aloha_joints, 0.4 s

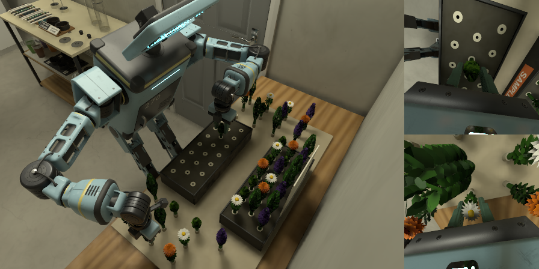R joints 91 75 -70 102 -96 90 -64, 454 -457 96, -1 0 -100, 100 1 -1, 33. L joints 111 27 -86 118 89 -94 1, 391 70 140, 0 1 -100, 100 0 0, 40. Torso joints 430. Base. Camera 827 -622 1014, -41 52 -75, 79 61 -1
[1.931, 0.469, -1.495, 2.059, 1.545, -1.644, 0.020, 0.36, 1.591, 1.301, -1.213, 1.775, -1.675, 1.573, -1.122, 0.30, 0.430, 0.000, 0.000, 0.000]

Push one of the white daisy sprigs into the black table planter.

[1.923, 0.467, -1.505, 2.060, 1.531, -1.637, 0.024, 0.46, 1.596, 1.304, -1.209, 1.779, -1.671, 1.580, -1.122, 0.27, 0.430, 0.000, 0.000, 0.000]
